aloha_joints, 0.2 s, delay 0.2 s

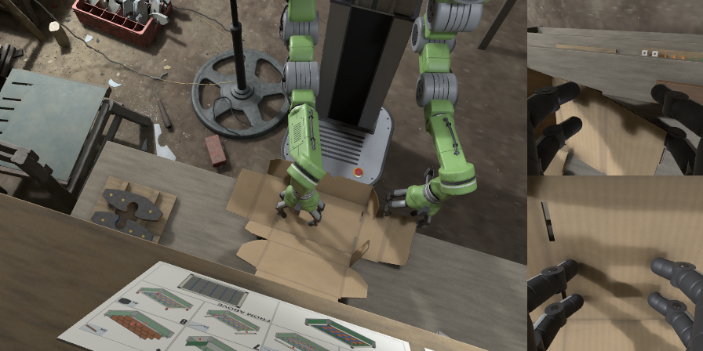R joints -18 16 60 31 44 -126 -28, 602 -35 20, 10 1 -99, 0 100 1, 64, tips 18 -40 147, 18 40 147, -18 40 146, -18 -40 146. L joints 16 -15 86 41 72 -138 -47, 520 241 40, 13 -29 -95, 2 96 -29, 64, tips 18 40 147, 18 -40 146, -18 -40 146, -18 41 147. Torso joints 646. Base. Camera 1056 27 1400, -36 -13 -92, -31 95 -2
[0.276, -0.269, 1.508, 0.713, 1.255, -2.412, -0.814, 0.51, 0.018, 0.040, 0.147, 0.018, -0.040, 0.146, -0.018, -0.040, 0.146, -0.018, 0.041, 0.147, -0.311, 0.282, 1.046, 0.540, 0.761, -2.208, -0.483, 0.51, 0.018, -0.040, 0.147, 0.018, 0.040, 0.147, -0.018, 0.040, 0.146, -0.018, -0.040, 0.146, 0.646, 0.000, 0.000, 0.000]

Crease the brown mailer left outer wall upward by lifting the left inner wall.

[0.254, -0.243, 1.587, 0.760, 1.476, -2.514, -0.595, 0.51, 0.018, 0.040, 0.147, 0.018, -0.040, 0.146, -0.018, -0.040, 0.147, -0.018, 0.039, 0.146, -0.311, 0.264, 1.036, 0.558, 0.746, -2.184, -0.498, 0.57, 0.019, -0.045, 0.147, 0.018, 0.043, 0.148, -0.018, 0.040, 0.146, -0.018, -0.040, 0.146, 0.643, 0.000, 0.000, 0.000]
